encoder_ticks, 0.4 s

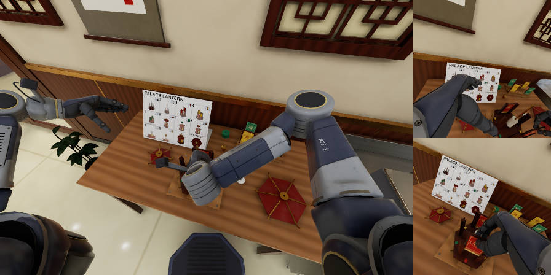R joints 2 89 -106 118 43 -92 141, 365 62 244, 9 29 -95, 97 -24 1, 1, tips 15 38 124, 24 54 126, 6 54 124, -10 43 56, -22 42 50. L joints 76 67 -58 80 111 -81 8, 490 325 388, -11 -78 -62, -99 14 0, 96, tips 15 12 123, 21 -106 124, 4 -106 125, -13 -107 122, -28 -104 102. Torso joints 643. Base. Camera 110 4 739, 64 0 -77, 1 -100 0
2072,3060,844,3386,2534,1003,3649,1,15,38,124,24,54,126,6,54,124,-10,43,56,-22,42,50,2914,2809,1385,2953,3313,1122,2141,96,15,12,123,21,-106,124,4,-106,125,-13,-107,122,-28,-104,102,643,0,0,2048

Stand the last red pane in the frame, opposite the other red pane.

2052,2975,725,3325,2419,1058,3701,0,15,48,121,23,49,123,6,49,122,-10,44,55,-22,42,50,2914,2810,1385,2953,3313,1122,2142,96,15,12,123,21,-106,124,4,-106,125,-13,-107,122,-28,-104,102,642,0,0,2048
